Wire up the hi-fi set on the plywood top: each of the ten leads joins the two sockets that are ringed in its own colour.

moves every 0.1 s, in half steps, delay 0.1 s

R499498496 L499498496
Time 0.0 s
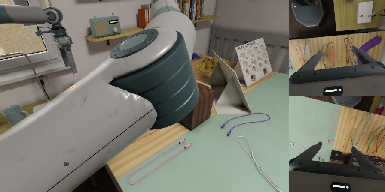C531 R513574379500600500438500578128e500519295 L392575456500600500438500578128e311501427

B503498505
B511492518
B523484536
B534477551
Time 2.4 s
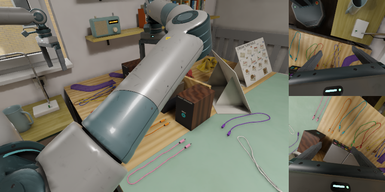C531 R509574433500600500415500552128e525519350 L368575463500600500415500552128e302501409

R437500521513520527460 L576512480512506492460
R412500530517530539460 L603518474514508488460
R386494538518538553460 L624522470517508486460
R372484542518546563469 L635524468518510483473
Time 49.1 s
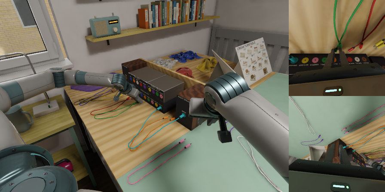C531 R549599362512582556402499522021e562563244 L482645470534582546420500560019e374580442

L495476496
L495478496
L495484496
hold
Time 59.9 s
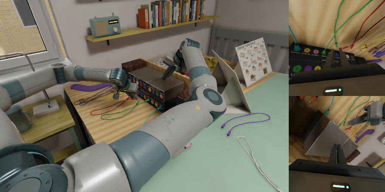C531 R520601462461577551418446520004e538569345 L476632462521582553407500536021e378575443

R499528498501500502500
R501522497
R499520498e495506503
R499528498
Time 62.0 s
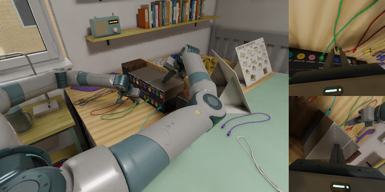C531 R520605462460575553419444518000e538572344 L477643467520582554406500535021e380581441

L502508503
hold
hold
L499500503500500500479
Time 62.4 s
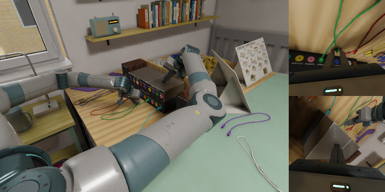C531 R520605462460575553419444518000e538572344 L478645467520582554406500535021e380583441

hold
hold
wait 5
L504502502
hold
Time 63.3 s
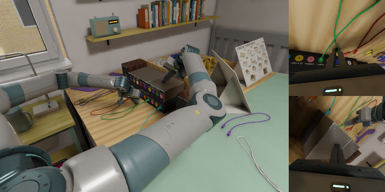C531 R520605462461575553419444518000e538572344 L478645468520582554406500535010e380583441

hold
Le503494501
hold
hold
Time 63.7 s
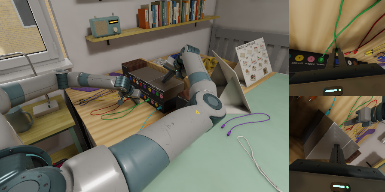C531 R520605462461575553419444518000e538572344 L478645468520582554406500535010e380582441

hold
L496490493
L493474483
L491446465
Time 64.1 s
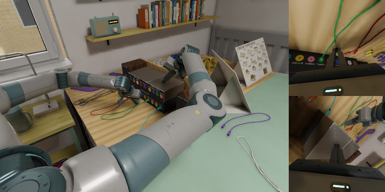C531 R520605462461575553419444518000e538572344 L478645467520582554406500535010e380582441

L494430451500502500500
L507426445498512501500
L522434447498522501500e506460506
L543444449498534501500e514462503
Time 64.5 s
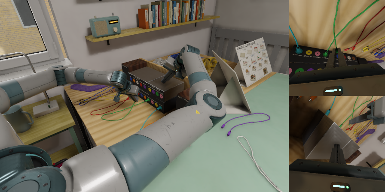C531 R520605462461575553419444518000e538572344 L477635460522582554407500537010e380577442

L558452449500540500500e516466502
L565456449500544500500
L568456450500544500500
L566458451500544500500
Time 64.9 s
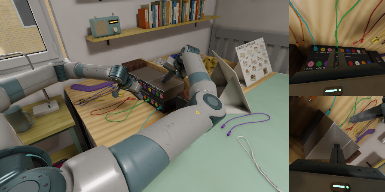C531 R520605462461575553419444518000e538572344 L487625450533582547419500559010e382571442

L564460452497542499500
L559466463499536498500
L555474475499528498500
L544486490500518500500
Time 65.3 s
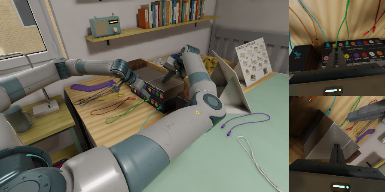C531 R520605462461575553419444518000e538572344 L496619443542582538433500574010e386568442

L533496502e518492495
L518502509
L509504511
hold
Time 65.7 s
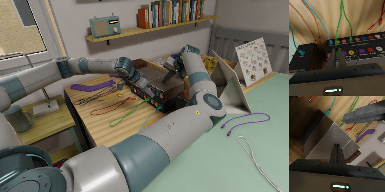C531 R520605462460575553419444518000e538572344 L503617443545582535439500579010e390566441

hold
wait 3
L506500501
L510500501500498500500
L514500503
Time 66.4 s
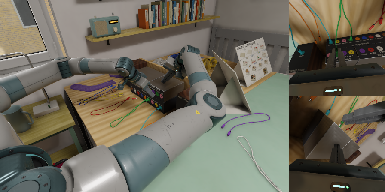C531 R520605462461575553419444518000e538572344 L504617443545582535439500579010e391566440

L513500506
L514500510
L512500511
hold
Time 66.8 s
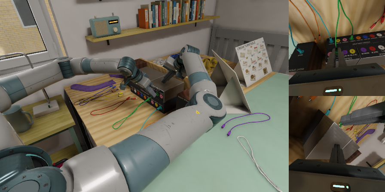C531 R520605462461575553419444518000e538572344 L506617443545582535439500579010e393566440

hold
hold
L508500509
L513500513
L518500517
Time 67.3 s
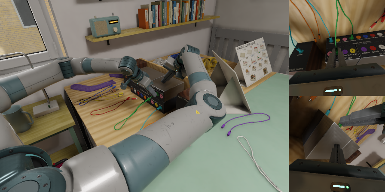C531 R520605462461575553419444518000e538572344 L507617444545582535439500579010e394566439

L521500517
L517500515
L514500514
L504500507
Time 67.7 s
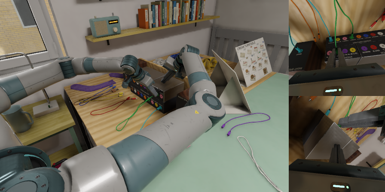C531 R520605462461575553419445518001e538572344 L508617445543583534439499579010e396566439

R494542499 L497500499
L494500499
hold
hold
